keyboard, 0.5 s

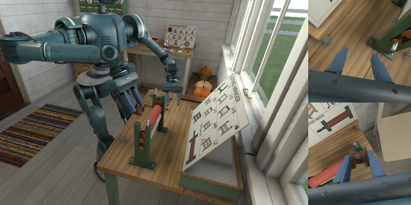R -50 354 555, 47 82 -32, -56 0 -83, 35. L 133 525 871, 5 77 -64, -100 1 -8, 51. Base. Camera 1360, 2 51 86, 100 -4 0

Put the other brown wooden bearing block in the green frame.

R> d19 f32 s9 q16 x35
